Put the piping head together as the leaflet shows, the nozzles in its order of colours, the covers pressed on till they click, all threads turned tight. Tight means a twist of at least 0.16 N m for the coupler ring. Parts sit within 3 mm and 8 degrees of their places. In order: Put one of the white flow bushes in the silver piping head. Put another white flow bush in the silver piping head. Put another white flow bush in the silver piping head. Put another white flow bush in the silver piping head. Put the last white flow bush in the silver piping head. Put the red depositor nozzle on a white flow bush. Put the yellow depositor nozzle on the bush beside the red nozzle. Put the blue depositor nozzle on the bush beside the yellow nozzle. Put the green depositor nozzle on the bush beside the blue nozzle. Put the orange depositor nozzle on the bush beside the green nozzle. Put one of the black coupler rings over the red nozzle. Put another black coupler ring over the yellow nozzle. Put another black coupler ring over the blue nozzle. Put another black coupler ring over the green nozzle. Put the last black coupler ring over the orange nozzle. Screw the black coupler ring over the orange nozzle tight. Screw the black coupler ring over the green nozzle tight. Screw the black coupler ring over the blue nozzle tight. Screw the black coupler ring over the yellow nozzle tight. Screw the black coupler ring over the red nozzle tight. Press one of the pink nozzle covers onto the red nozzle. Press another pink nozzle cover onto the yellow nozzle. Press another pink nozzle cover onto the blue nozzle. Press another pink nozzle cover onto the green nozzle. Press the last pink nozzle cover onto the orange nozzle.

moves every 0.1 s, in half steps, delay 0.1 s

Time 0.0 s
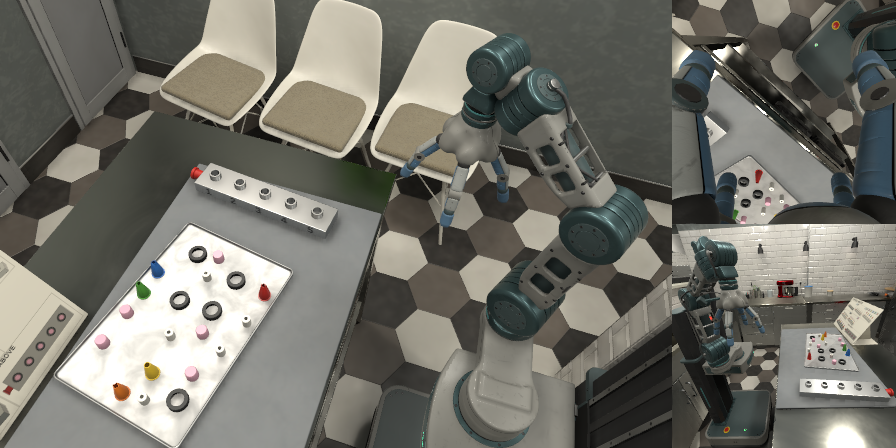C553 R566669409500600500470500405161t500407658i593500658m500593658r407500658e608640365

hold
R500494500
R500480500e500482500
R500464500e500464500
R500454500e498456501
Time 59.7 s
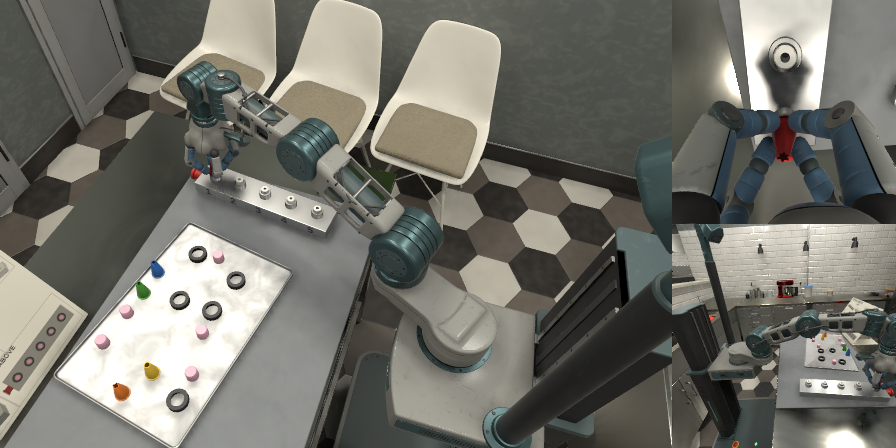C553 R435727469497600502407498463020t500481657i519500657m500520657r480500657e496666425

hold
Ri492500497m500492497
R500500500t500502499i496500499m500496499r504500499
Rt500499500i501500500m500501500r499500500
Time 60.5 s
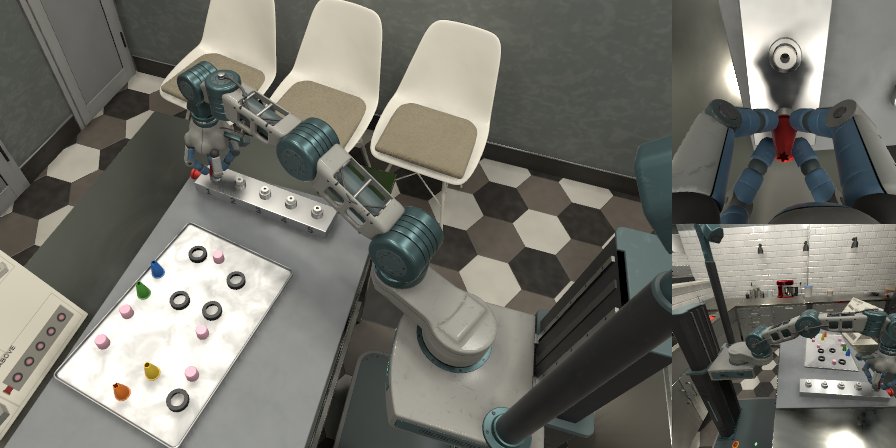C553 R436727469497600502407498463025t500478657i521500657m500523657r478500657e496666425

R500472500501500502500m500503500
R501452497503500505500m500501500
R499446478501500502500
R495454452497500495500e482478460
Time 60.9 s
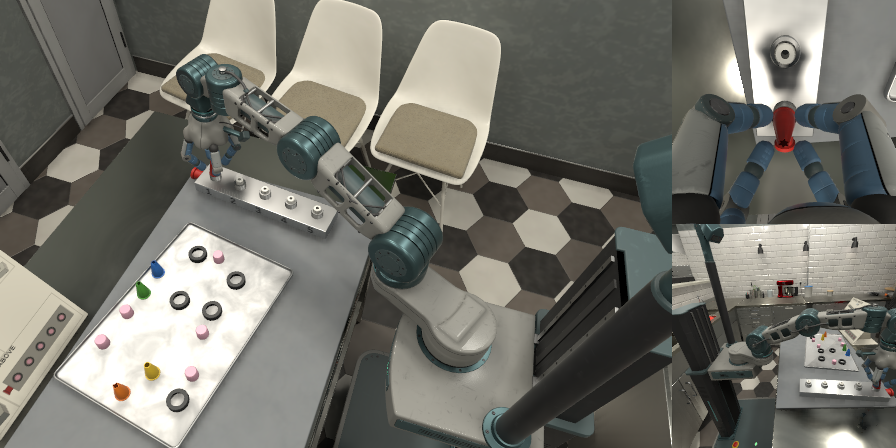C553 R435721469495600504407497463037t500472657i528500657m500528657r472500657e497663425

R486470420495500491500e479464436
R484480392496502493500
R489490380497502495500
R489496377496502498500
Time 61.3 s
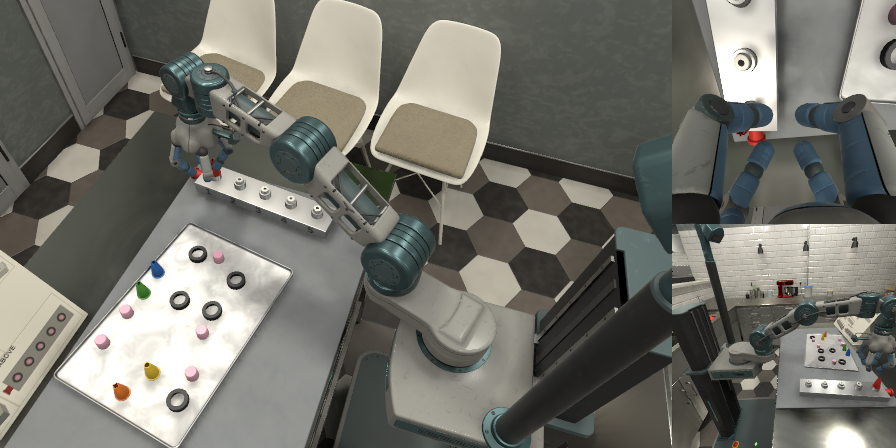C553 R433714457498600501407499463038t500472657i528500657m500528657r472500657e494655413

R486498375497502499500
R486498375499502498500
R487498376
R485500377500502500500
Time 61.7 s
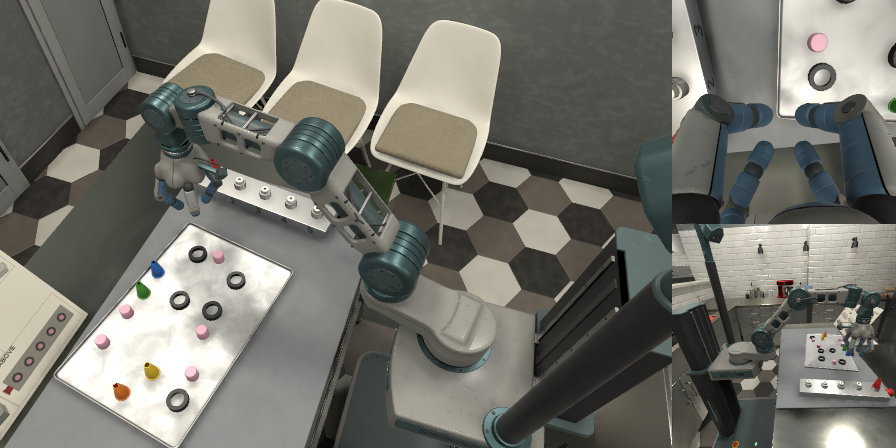C553 R431713426500600500406500465038t500472657i528500657m500528657r472500657e497644398

R486500379500504500500
R486500379
R485500377497502499500
R486500379
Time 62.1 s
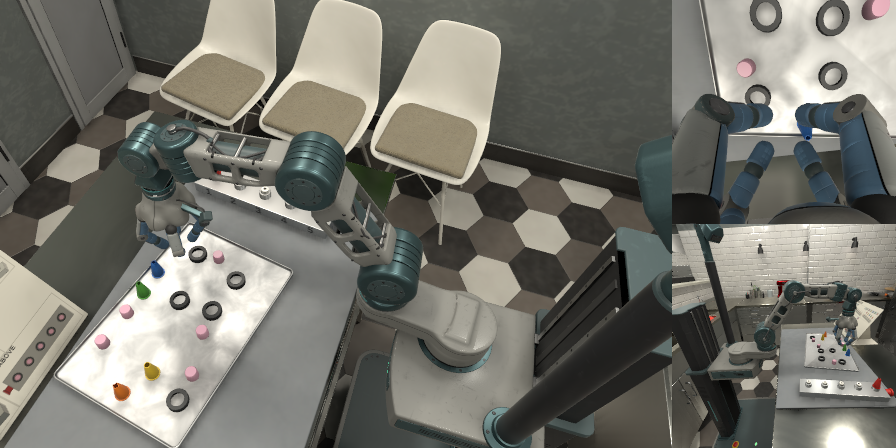C553 R427713400500600501406500467038t500472657i528500657m500528657r472500657e498639384

R486500379500502500500
R485500377500502500500
R487502376500502500500
R486506379500502500500
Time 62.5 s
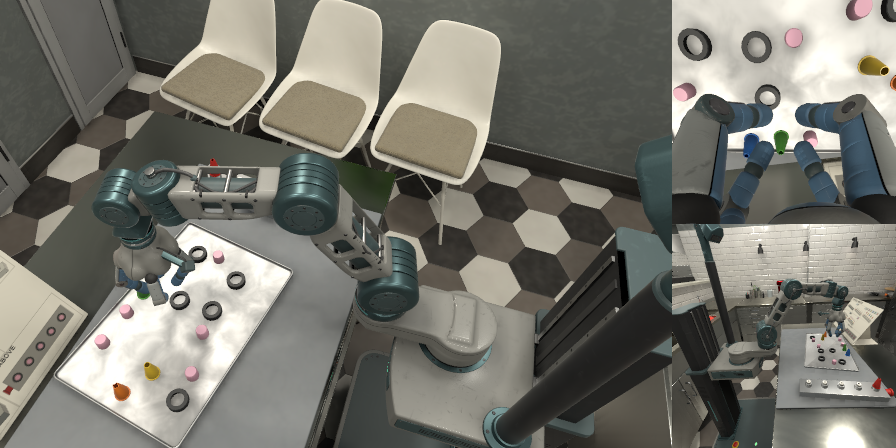C553 R424713373500600500405500469038t500472657i528500657m500528657r472500657e496639371

R487518385500502500500
R488532394
R490544423498502501500
R495548459
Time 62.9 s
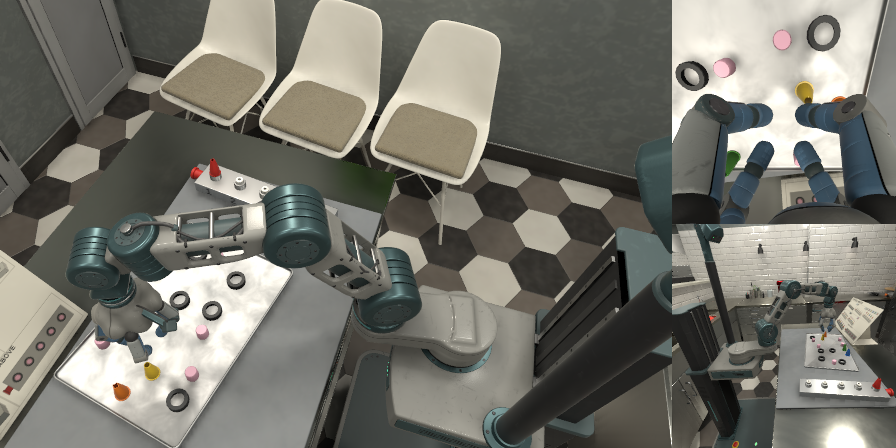C553 R422717348500600501405501470038t500472657i528500657m500528657r472500657e492641358

R499538487
hold
hold
hold
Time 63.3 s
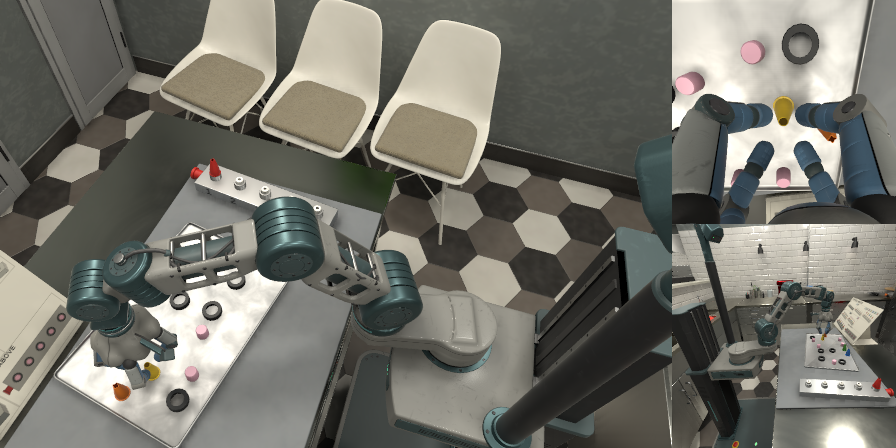C553 R421725342500600500404500471038t500472657i528500657m500528657r472500657e490643355

hold
hold
R500528500
R501554502
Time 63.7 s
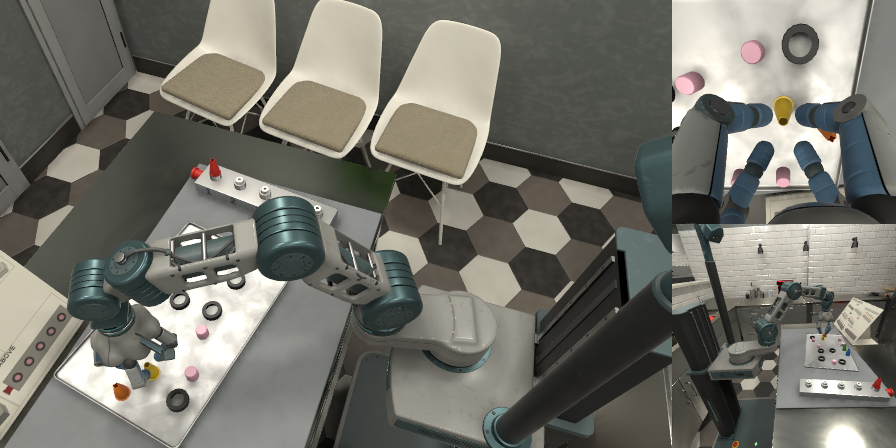C553 R421725342500600500404500471038t500472657i528500657m500528657r472500657e490643355

R501562502
R501556502t500504500i495500500m500495500r504500500
R500536500
R500516500t500504500i495500500r504500500
